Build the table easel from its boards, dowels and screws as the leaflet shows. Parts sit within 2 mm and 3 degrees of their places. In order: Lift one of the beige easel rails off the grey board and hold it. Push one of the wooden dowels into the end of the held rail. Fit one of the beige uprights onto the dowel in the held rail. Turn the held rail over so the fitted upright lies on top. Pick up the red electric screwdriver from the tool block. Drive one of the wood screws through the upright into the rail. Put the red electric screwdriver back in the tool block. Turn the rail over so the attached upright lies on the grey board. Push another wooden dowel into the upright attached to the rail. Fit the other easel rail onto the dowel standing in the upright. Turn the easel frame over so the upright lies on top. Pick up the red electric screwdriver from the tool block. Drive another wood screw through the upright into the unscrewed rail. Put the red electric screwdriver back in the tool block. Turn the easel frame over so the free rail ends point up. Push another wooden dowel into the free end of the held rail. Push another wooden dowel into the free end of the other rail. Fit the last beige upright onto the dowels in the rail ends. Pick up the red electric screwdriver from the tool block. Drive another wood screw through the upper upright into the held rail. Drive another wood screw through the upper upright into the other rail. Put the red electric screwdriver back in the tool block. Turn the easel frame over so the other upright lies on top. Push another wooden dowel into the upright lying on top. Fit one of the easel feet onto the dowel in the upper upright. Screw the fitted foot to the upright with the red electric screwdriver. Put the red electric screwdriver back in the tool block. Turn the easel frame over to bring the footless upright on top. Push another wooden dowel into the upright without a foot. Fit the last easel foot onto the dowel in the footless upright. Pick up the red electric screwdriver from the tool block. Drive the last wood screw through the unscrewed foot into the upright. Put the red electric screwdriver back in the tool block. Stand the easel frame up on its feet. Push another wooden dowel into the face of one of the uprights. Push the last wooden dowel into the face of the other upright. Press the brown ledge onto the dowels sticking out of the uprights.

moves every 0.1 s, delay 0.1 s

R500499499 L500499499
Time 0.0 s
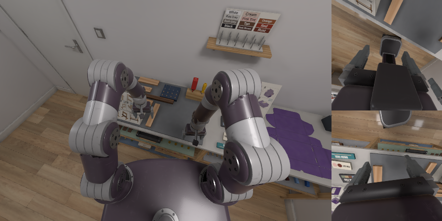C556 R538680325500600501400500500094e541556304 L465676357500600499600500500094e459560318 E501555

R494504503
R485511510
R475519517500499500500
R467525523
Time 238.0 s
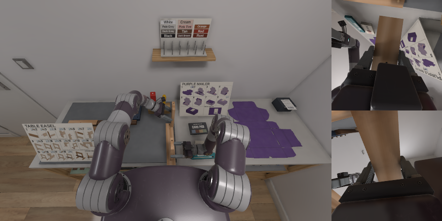C554 R506698320400499497503501400070e566631327 L510690378579561493508501600070e458604335 E499553

hold
hold
hold
L491507497501499500500
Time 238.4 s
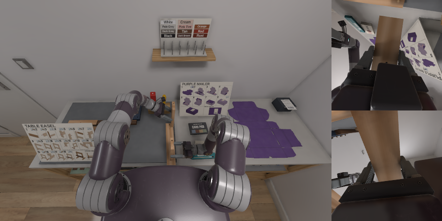C554 R506698320400499497503501400070e566631327 L510690378579561493508501600070e458604335 E499553

L484515495501498500500
L486517495
L492515497
L497510498
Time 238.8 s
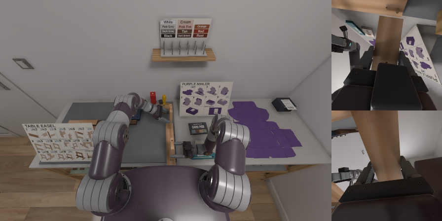C554 R506698320400499497503501400070e566631327 L505696377579561495506500600070e456608335 E499553

L499506499
L500503499
L499503499
L499502499
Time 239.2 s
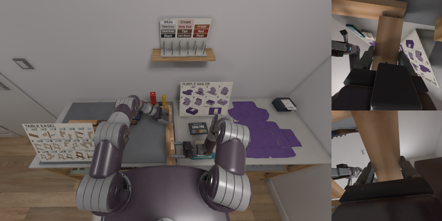C554 R506699320400499497503501400070e566631327 L505699377579561495506500600070e455611335 E499553

L499501499
L500501499
hold
hold
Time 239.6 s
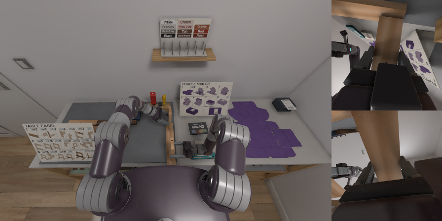C554 R506699321400499497503501400070e566631327 L505700377579561495506500600070e455612335 E499553

L499503500
L499505500
L498506499
L498506499
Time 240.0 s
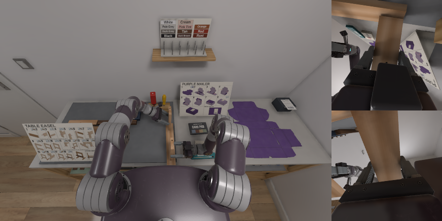C554 R506699321400499497503501400070e566631327 L505701377580560495507500600070e455613336 E499553

L498508500
L498509500
hold
hold
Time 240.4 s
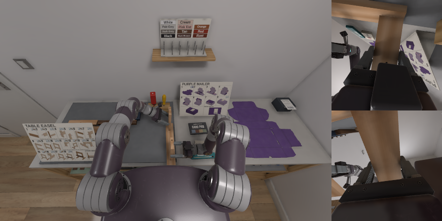C554 R506699321400499497503501400070e566631328 L505702378580559494507500600070e455615336 E499553

hold
L497508500
L497510500
hold
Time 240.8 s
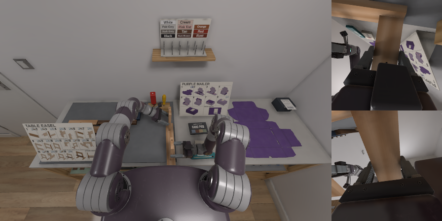C554 R506699322400499497503501400070e566631328 L505702378581559494507500600070e455616336 E499553

hold
hold
L498504500
L500499499501499503518
L500498499
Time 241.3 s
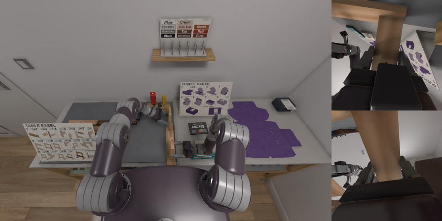C554 R506698321400499497503501400070e566631327 L505702378580559495507500600070e455614336 E499553

hold
hold
L498497499
L489490500
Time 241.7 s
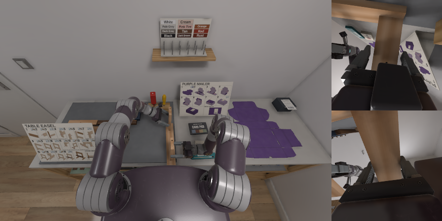C554 R506698320400499497503501400070e566631327 L505702377579561495506500600088e455613335 E499553

L479482501499499500500
L476476503496492499500
L479473506493485497500
L484474508490479495500
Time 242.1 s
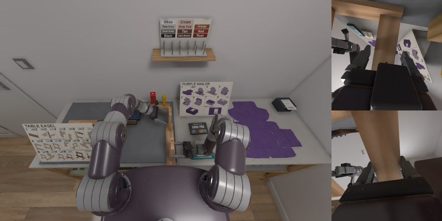C554 R506699320400499497503501400070e566631327 L497693379580560500497503600088e449603334 E499553

L488478509489476494500
L489480510489475495500
L489481510488475495500
L488481510489475494500
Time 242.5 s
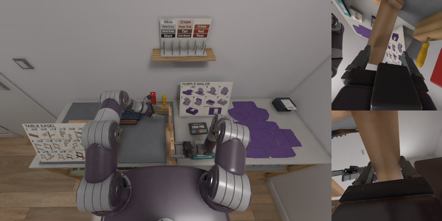C554 R506699321400499497503501400070e566631327 L491684383581555521462521590088e446593331 E499553

L487482511489474494500
L486483510489474495500
L485481510489474495500
L484482510490475494500
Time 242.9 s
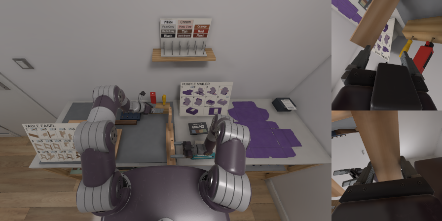C554 R506699321400499497503501400070e566631327 L485676388573554543433540563088e445583327 E499553

L484482510491475494500
L483481510491474493500
L483480510491474493500
L482480511492474492500
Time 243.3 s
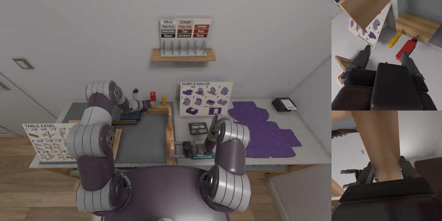C554 R506699321400499497503501400070e566631327 L478668393557555561420554526088e446574322 E499553

L481480511493474492500
L480481511494474491500
L479482512495474490500
L477484513495474489500
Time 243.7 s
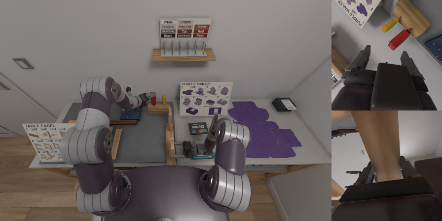C554 R506699321400499497503501400070e566631327 L469660399538556574426566488088e448568318 E499553

L475486514496474488500
L475488514497475488500
L475490513497475487500
L474492513497475486500
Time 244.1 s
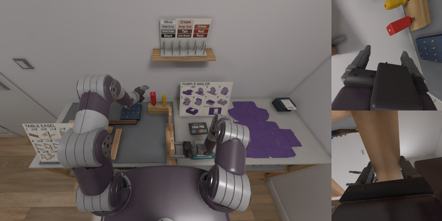C554 R506699321400499497503501400070e566631327 L458655405517556581450576458088e449565316 E499553

L474494513498476486500
L473496513498476485500
L473498512498476484500
L471498512497477483500
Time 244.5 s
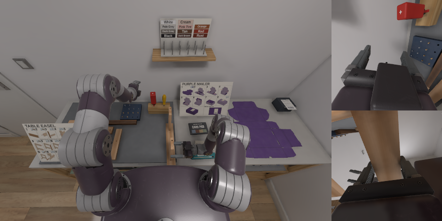C554 R506699321400499497503501400070e566631327 L447653410500557582488581443088e448566318 E499553

L469498513496479482500
L468500513495479481500
L469501512495480481500
L473504510495481483500
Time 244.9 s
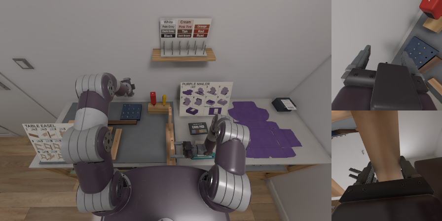C554 R506699320400499497503501400070e566631327 L434653416491564576530575441088e444569321 E499553

L476508508495483485500
L481508507496485487500
L487508503497489491500
L492509500498492493500
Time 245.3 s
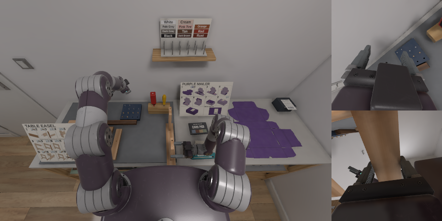C554 R506699320400499497503501400070e566631327 L425657420489571569559561447088e440573325 E499553

L493509499498492494500
L493507500497492494500
L493510500496491493500
L494519500494486489500
